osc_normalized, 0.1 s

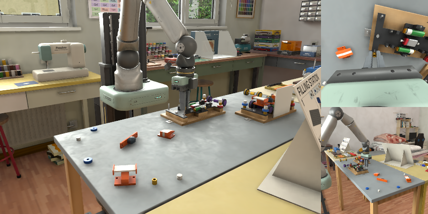R 489 -7 74, 0 0 -100, -27 96 0, 11. Camera 1189 -623 373, -77 56 -31, 58 81 0

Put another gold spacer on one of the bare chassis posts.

[-0.002, 0.001, -0.031, 0.000, 0.000, 0.000, 1.00]
